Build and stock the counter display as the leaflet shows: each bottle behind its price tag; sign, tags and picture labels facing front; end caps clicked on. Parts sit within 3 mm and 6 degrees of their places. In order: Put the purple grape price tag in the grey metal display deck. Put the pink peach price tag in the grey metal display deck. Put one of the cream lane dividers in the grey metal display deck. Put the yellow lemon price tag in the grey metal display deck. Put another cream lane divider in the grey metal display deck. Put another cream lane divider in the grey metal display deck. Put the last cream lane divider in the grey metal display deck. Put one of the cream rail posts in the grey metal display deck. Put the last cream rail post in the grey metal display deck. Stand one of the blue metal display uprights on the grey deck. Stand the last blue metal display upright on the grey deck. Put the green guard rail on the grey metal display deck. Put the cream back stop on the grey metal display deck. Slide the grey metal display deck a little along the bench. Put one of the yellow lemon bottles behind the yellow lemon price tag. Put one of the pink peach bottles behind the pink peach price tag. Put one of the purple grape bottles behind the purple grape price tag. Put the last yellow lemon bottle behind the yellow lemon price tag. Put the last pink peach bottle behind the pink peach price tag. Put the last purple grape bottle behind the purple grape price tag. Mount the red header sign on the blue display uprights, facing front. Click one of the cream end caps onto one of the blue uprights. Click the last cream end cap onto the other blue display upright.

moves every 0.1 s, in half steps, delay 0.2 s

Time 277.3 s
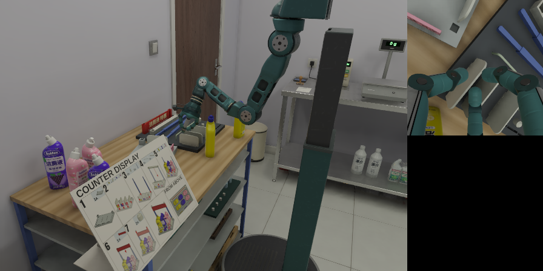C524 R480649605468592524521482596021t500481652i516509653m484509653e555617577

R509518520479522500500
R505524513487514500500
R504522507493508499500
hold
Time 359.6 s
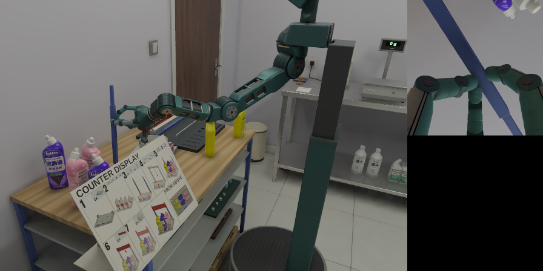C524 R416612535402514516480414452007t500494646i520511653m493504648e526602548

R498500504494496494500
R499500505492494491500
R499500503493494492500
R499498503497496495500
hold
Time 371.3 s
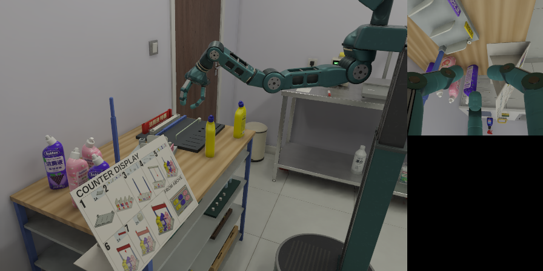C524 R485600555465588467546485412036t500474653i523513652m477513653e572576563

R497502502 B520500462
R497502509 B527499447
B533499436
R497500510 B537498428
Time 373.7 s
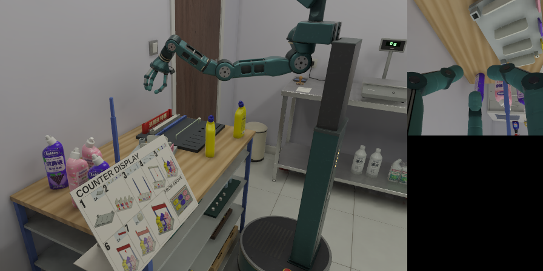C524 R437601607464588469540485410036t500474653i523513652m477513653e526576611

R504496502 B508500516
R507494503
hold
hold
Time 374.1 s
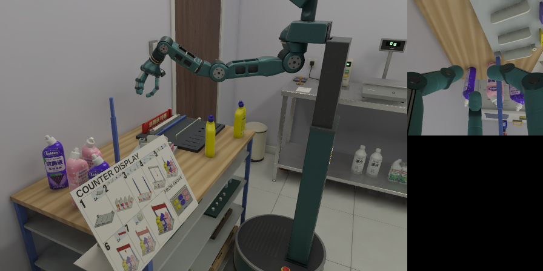C524 R431601595467588467547485413036t500474653i523513652m477513653e519576604

hold
hold
hold
hold
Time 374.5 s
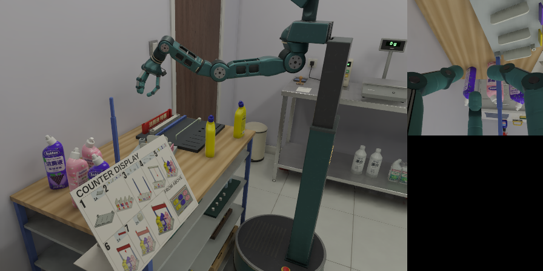C524 R432601596466588467547485413036t500474653i523513652m477513653e519576605

R503498501
hold
hold
R500502500
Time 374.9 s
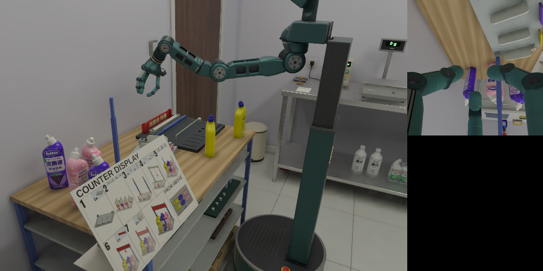C524 R432601596466588467547485413036t500474653i523513652m477513653e519576605

R500510500e500510500
R500524500e500524500
R500540500e500540500
R500550500e500550500
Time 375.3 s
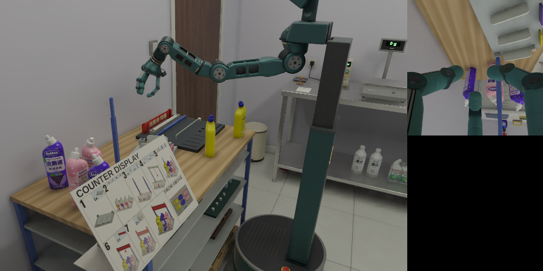C524 R432602596466588467547485413036t500474653i523513652m477513653e519577605

R500556500e502554499
R500552500e502548499
R500538500e500538500
R500536500e500538500
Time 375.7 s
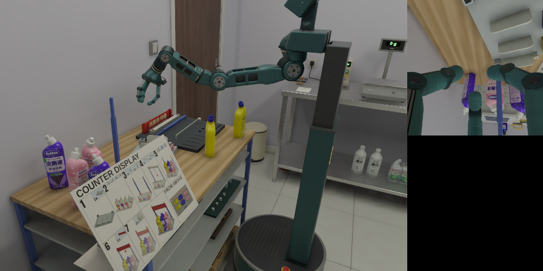C524 R432613596466588467547485413036t500474653i523513652m477513653e519586605

R500540500e500542500
R500544500e500544500
R500542500e500544500
R500538500e500540500
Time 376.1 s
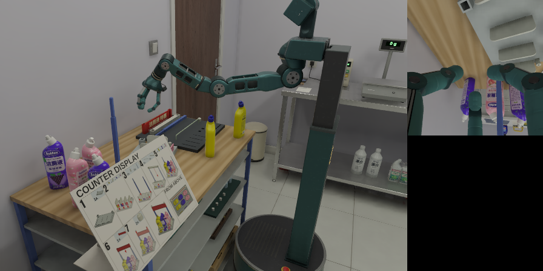C524 R432621596466588467547485413036t500474653i523513652m477513653e519595605

R500528500e498532501
hold
hold
hold
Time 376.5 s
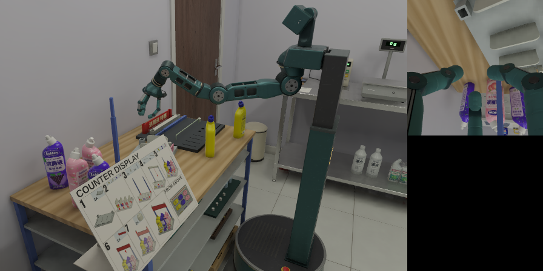C524 R432628596466588467547485413036t500474653i523513652m477513653e519603605

hold
hold
R502510511503496498500
R503518521509490495500
R507530535512482493500
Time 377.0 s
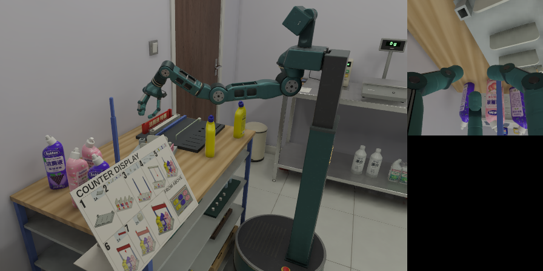C524 R432628596466588467547485413036t500474653i523513652m477513653e519603605

R509536543517478493500
R512544551518474492500
R512544551520472491500
R512548556522472490500
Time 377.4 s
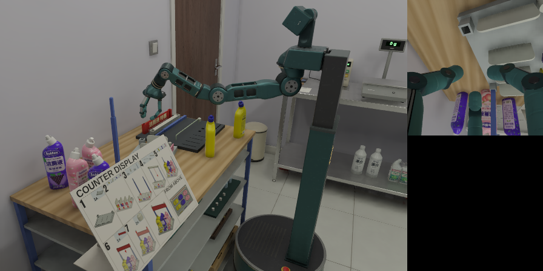C524 R433634602474592471556490418036t500474653i523513652m477513653e519605608

R511548554520472491500
R511546554520472491500
R514546555520470491500
R513546553520470491500
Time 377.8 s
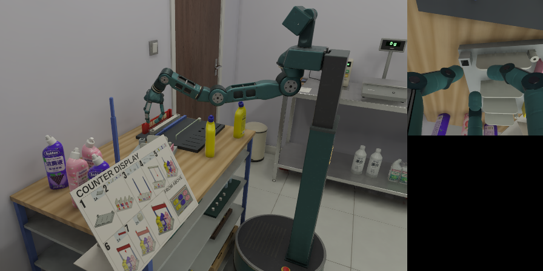C524 R436642612484597479569495428036t500474653i523513652m477513653e519608612

R513548553518472492500
R512548548518472492500
R511548542517476493500
R507544531511482496500
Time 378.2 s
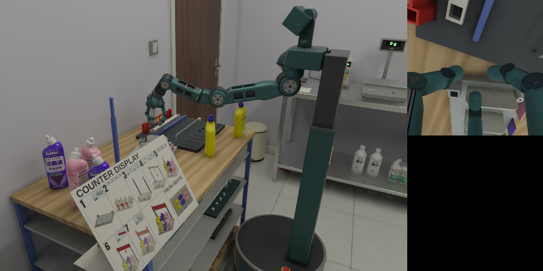C524 R439653625496600492584499446036t500474653i523513652m477513653e520611616

R506540518506490499500
R504526507
hold
R500500500500500500500
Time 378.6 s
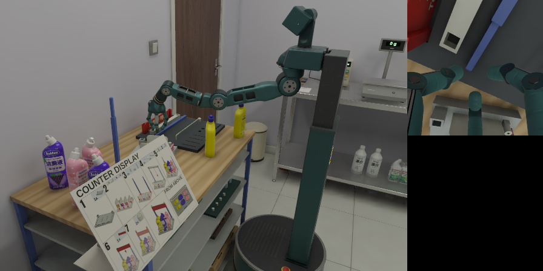C524 R441662632500600500591500458036t500474653i523513652m477513653e522616619

hold
hold
R498516501
R498532504
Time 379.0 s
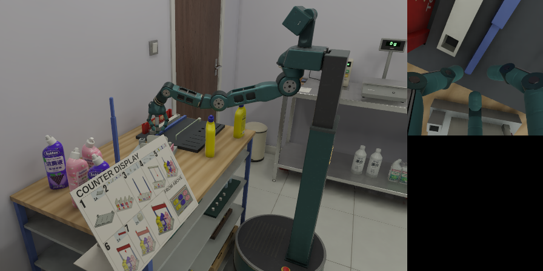C524 R441663632500600500591500458036t500474653i523513652m477513653e522617619

R496538505
R498530504
R506516499500500500500
R518508494
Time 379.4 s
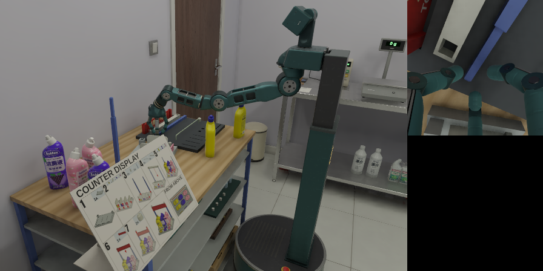C524 R441668632500600500591500458036t500474653i523513652m477513653e522617619

R522500490
R524500490
R524500490
R523500491
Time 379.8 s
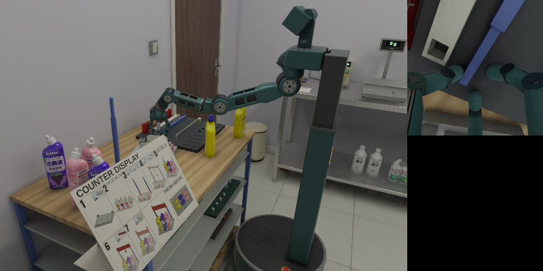C524 R443671632500600500591500458036t500474653i523513652m477513653e524623619

R513500495
hold
hold
R498480501
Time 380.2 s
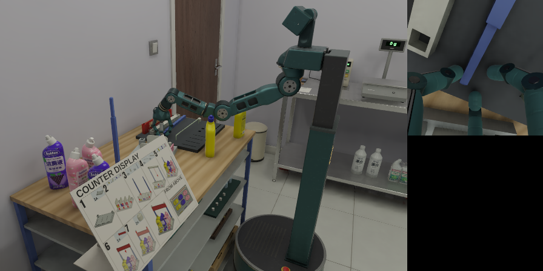C524 R447671630500600500591500458037t500473653i523513652m477513653e527629618

R496460505
R497436515502506499500
R503422528501512497500
R508414549502522496500
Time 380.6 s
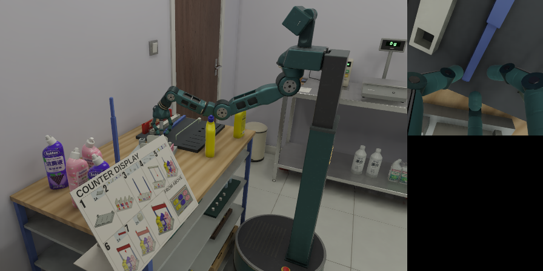C524 R447667630500600500591500458037t500473653i523513652m477513653e526627618

R515416568502530496500
R518416578502536496500
R520416581503536498500
R519418579504534500500
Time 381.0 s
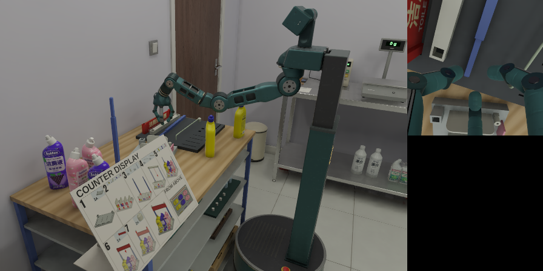C524 R448650639502600501584499446037t500473653i523513652m477513653e523618622

R519424575504532500500
R518436562504528500500
R514450547504522500500
R509474527503512501500
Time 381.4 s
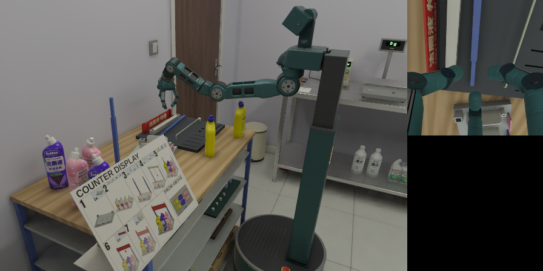C524 R453634655503600503568500427037t500473653i523513652m477513653e521605629

R502490511
hold
hold
B500500499
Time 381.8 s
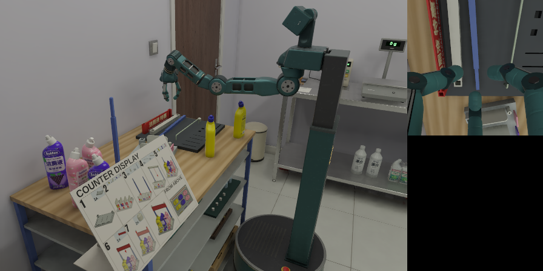C524 R455627662503600504560501420037t500473653i523513652m477513653e521600632

B496500492
B489500478
R503498501 B480501461
R508494502 B473501446
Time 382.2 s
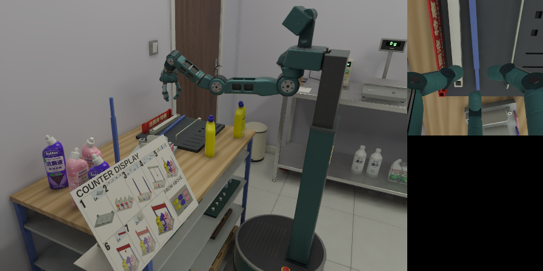C524 R455627663503600504560501420037t500473653i523513652m477513653e521600632

R509494503 B468502435
B464502427
B462503423
B462503423
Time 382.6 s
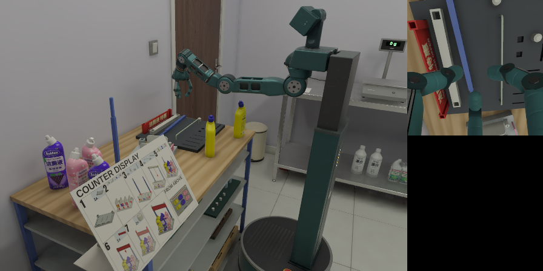C524 R474627680504600504549501413037t500473653i523513652m477513653e535600641

B464503427
R500500500 B468502437
B473502448
R496502499 B480501461
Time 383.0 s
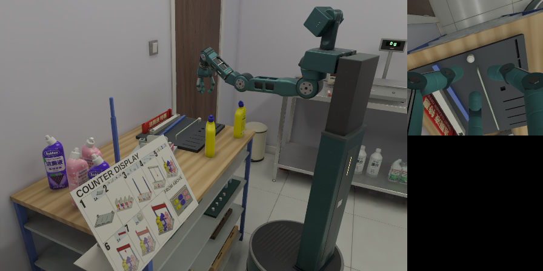C524 R507627702505600503529501404037t500473653i523513652m477513653e558600651

B488501476
R494502498 B495501495
B494501512
B487500529
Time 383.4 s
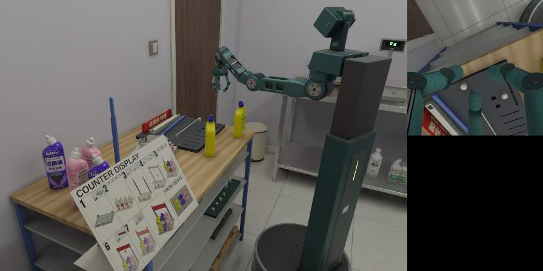C524 R528627710505600502517502401037t500473653i523513652m477513653e572600653

R499498494 B477500545
R501492488 B470499559
B464498570
R499498494 B461498577
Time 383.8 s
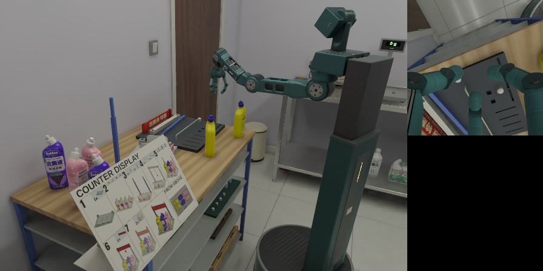C524 R521628699505600502523501403037t500473653i523513652m477513653e570600644

B460498577
B463498574
B466498569
B471498559
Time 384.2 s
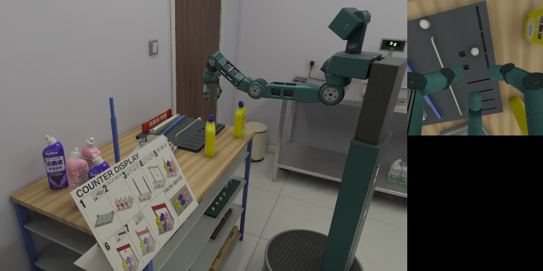C524 R511627659504600504542502409037t500473653i523513652m477513653e569600616

R500500503 B478499544
R499502506 B486499527
R498502508 B495500512
R499504510 B504500511
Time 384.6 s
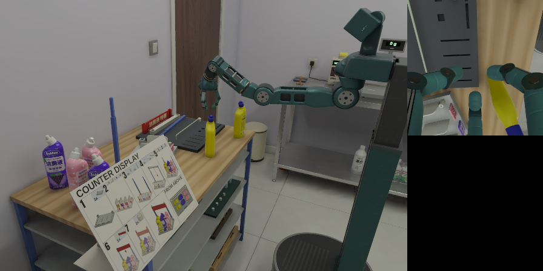C524 R508627625503600505557502418037t500473653i523513652m477513653e573600593

B514500522
R495504499 B521500539
B528501553
R494502494 B533502565
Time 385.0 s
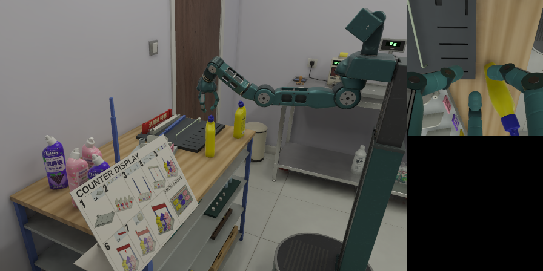C524 R505627619503600504561502421037t500473653i523513652m477513653e571600589

R498500496 B537502572
R499500498 B538502573
B537502572
B534502570
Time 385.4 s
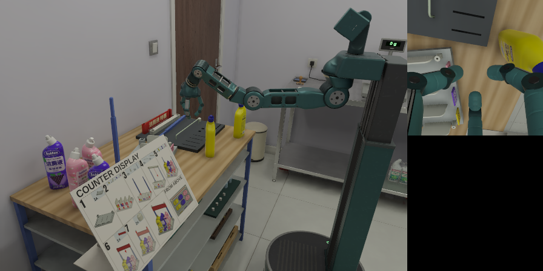C524 R485627592502600505574502433037t500473653i523513652m477513653e555600574

B530502561
B525501548
R502498502 B518501534
B509500518
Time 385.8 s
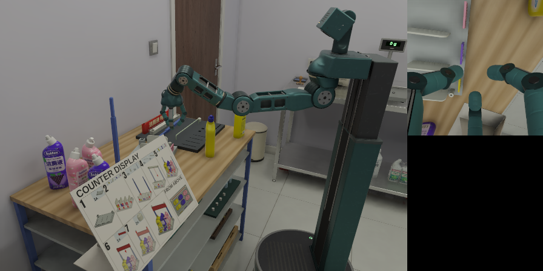C524 R470627563502600505585501447037t500473653i523513652m477513653e541600556

R503498506 B505500501
R505496506 B509500483
B518500466
R494504505 B526499451
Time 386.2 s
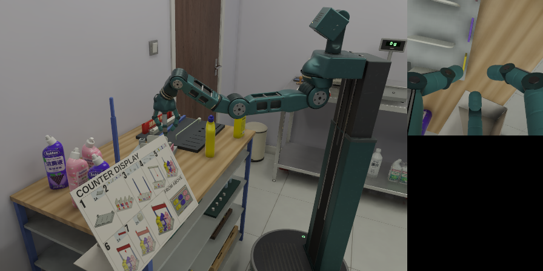C524 R464627549501600506589501454037t500473653i523513652m477513653e537600550

R491508505 B534498438
B539498430
R499500504 B541497427
B540497427
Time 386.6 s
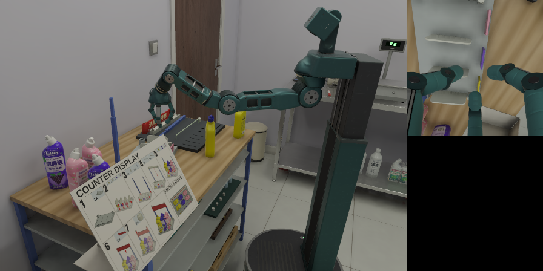C524 R454627572502600506582502443037t500473653i523513652m477513653e526600564

B537498431
B533498442
B526499453
B518499468
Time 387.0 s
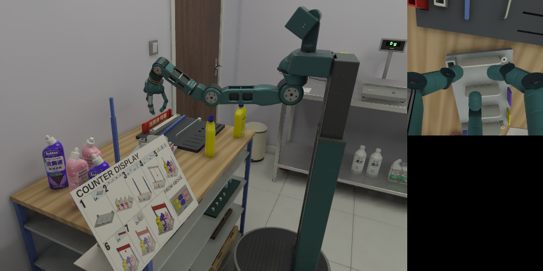C524 R443627608503600505570501429037t500473653i523513652m477513653e511600590

R504496495 B507500487
R504494491
hold
hold
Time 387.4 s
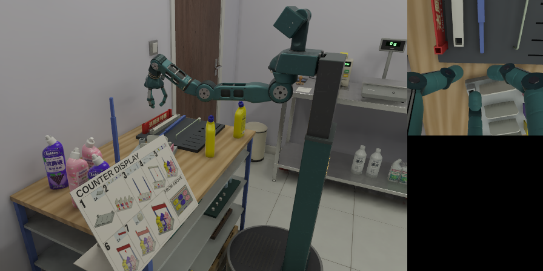C524 R439627633504600504561501421037t500473653i523513652m477513653e506600603

hold
hold
hold
hold
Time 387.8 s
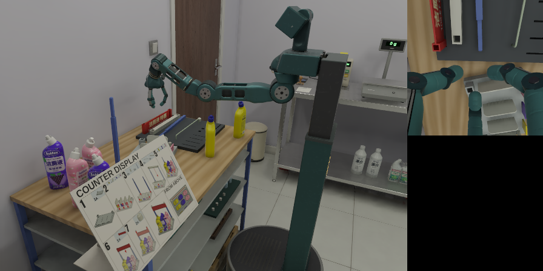C524 R440627631503600505561502421037t500473653i523513652m477513653e506600602

R502498499
hold
hold
R505514518502506499500
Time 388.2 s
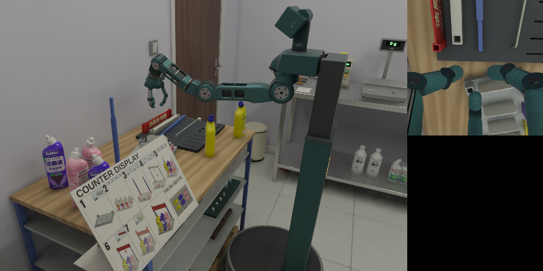C524 R440627631503600505561502421037t500473653i523513652m477513653e506600602

R514528533502512499500
R523546556503520498500
R529556571504526500500
R533564582506530499500
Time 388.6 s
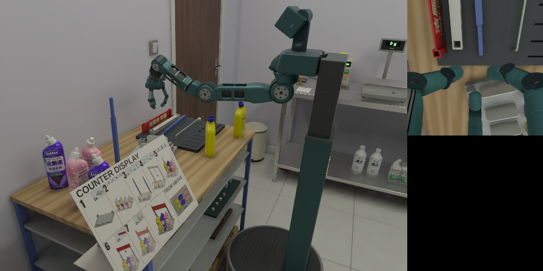C524 R441629634504600505558502419037t500473653i523513652m477513653e507601603

R538568587507532501500
R540568586508530502500
R540570583508530502500
R536568576506526503500
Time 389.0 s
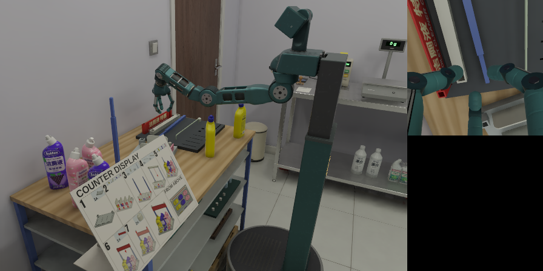C524 R448642650506600508541505409037t500473653i523513652m477513653e510609610

R533568566506522503500
R523560544506516503500
R512548525
R503526510503504501500
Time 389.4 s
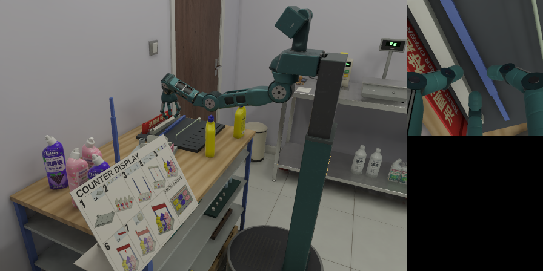C524 R456656666505599512523510403037t500473653i523513652m477513653e515617617

hold
hold
hold
hold
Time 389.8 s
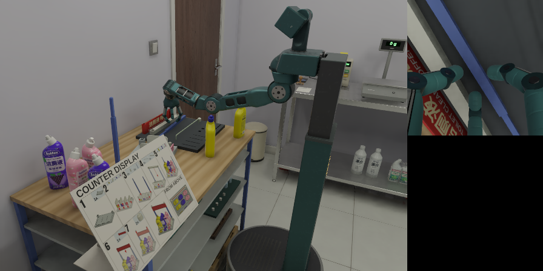C524 R457663670505599513518512402037t500473653i523513652m477513653e516620617

hold
R497516499
R496532500500498500500
R496540500
R497532502
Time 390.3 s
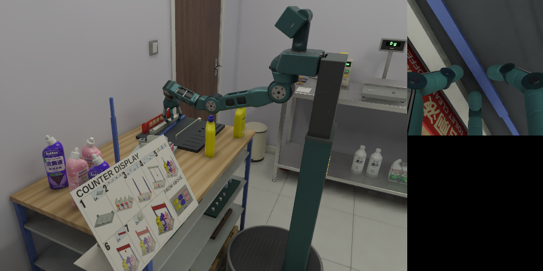C524 R457665670505599514518512403037t500473653i523513652m477513653e516620617

R498518501
hold
hold
Rt500503500i498499500m503498500
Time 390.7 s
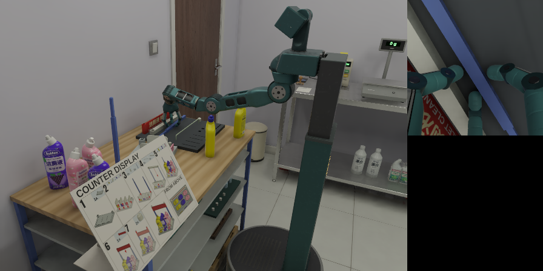C524 R456670670505599514519512403037t500473653i523513652m477513653e516620617

Rt500505500i496498500m505497500
Rt500505500
Rt500505500i496498500m505497500
Rt500505500i496498500m505497500
Rt500505500i496498500m505497500
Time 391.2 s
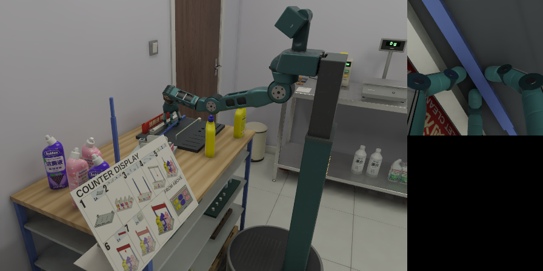C524 R456670670505599514519512403028t500478653i520511652m481511653e517620617

Rt500505500i500500501m505497500
Rt500500499m506497500
Ri500500499m506496499
Rt500507497i490494495m508495495
